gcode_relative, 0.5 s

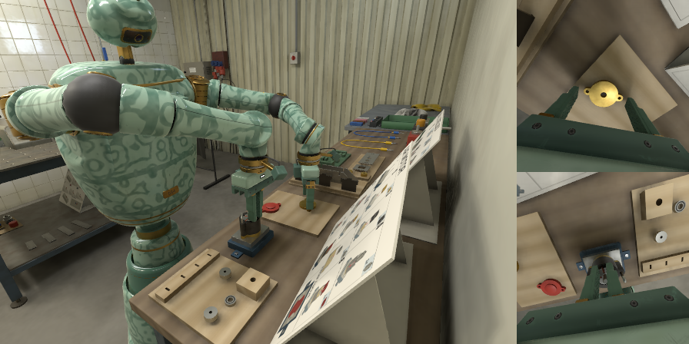R 478 3 92, 0 -4 -100, -2 -100 4, 14. L 518 235 38, 0 0 -100, 51 -86 0, 85. Base. Camera 811 -443 433, -53 76 -38, 83 56 -5

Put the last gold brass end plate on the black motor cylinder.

T1 G91 G1 X6.0 Y-22.5 Z32.6 A0.0 B0.0 C-2.5 S13.7
